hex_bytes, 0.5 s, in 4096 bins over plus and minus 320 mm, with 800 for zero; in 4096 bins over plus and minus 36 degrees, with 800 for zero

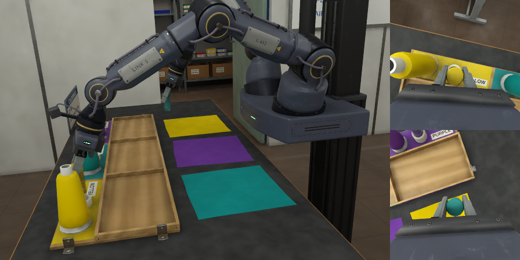R -149 357 1525, -42 91 3, 7 -1 100, 35. L -322 375 813, -40 91 -13, -31 1 95, 35. Base. Camera 470, -1 32 95, 100 5 0

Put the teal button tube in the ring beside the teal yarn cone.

92E5558758A980367FBC28007FE800800800800BA9800800800
